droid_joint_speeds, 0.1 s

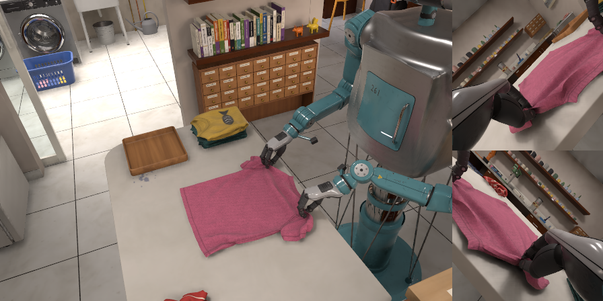R joints -15 17 -12 115 -4 -34 17, 409 -213 22, 36 3 -93, 92 13 36, 0, tips 18 45 122, 20 56 126, 4 51 124. L joints 8 19 -53 107 -34 -56 60, 412 55 23, 36 -4 -93, -92 15 -36, 0, tips 16 -45 122, 17 -58 125, 3 -52 123. Torso joints 372. Base. Camera 875 715 899, -24 -75 -61, -93 36 -7

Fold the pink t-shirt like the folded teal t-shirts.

[0.01, -0.01, 0.00, -0.01, 0.00, -0.01, -0.01, 1.00, 0.000, 0.000, 0.000, 0.000, 0.000, 0.000, 0.000, 0.000, 0.000, 0.03, 0.04, 0.01, 0.02, 0.17, 0.03, -0.04, 1.00, 0.000, 0.000, 0.000, 0.000, 0.000, 0.000, 0.000, 0.000, 0.000, 0.000, 0.000, 0.000, 0.00]
